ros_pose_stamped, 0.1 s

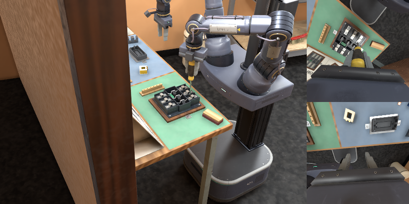R 339 -290 1028, 0 0 -100, 0 -100 0, 45. L 416 96 1064, 0 0 -100, -52 85 0, 29. Base. Camera 1146 1092 1915, -36 -67 -64, -88 48 0
right_pose: {position: {x: 0.3393, y: -0.2900, z: 1.0280}, orientation: {x: -1.000, y: -0.002, z: 0.001, w: 0.001}}
right_gripper: {position: 0.0454}
left_pose: {position: {x: 0.4159, y: 0.0961, z: 1.0643}, orientation: {x: -0.270, y: 0.963, z: 0.001, w: 0.000}}
left_gripper: {position: 0.0289}
base: {forward: 0.0000, left: 0.0000, turn_left: 0.000}

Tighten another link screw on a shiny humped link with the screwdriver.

right_pose: {position: {x: 0.3396, y: -0.2900, z: 1.0278}, orientation: {x: -1.000, y: -0.002, z: 0.001, w: 0.001}}
left_pose: {position: {x: 0.4164, y: 0.0965, z: 1.0647}, orientation: {x: -0.480, y: 0.877, z: 0.001, w: 0.000}}
left_gripper: {position: 0.0003}
